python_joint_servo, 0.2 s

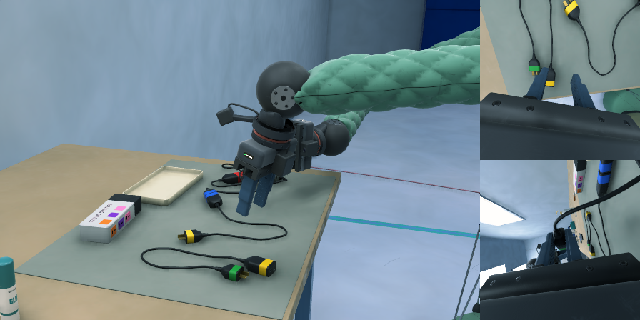R joints 67 -17 -93 71 -30 -31 8, 696 629 119, 52 85 0, 0 0 -100, 19. L joints 50 91 -58 80 -81 69 -29, 637 913 112, 25 -7 -96, -27 -96 0, 41. Torso joints 682. Camera 370 1745 458, 32 -90 -29, -94 -34 2
right.servo_j([1.162, -0.288, -1.627, 1.237, -0.521, -0.532, 0.144])
right.gripper.move(0.019)
left.servo_j([0.881, 1.595, -1.005, 1.392, -1.409, 1.209, -0.500])
left.gripper.move(0.041)
torso.move(0.682)

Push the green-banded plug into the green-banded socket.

right.servo_j([1.162, -0.288, -1.626, 1.237, -0.522, -0.531, 0.145])
right.gripper.move(0.000)
left.servo_j([0.860, 1.578, -1.010, 1.310, -1.422, 1.178, -0.450])
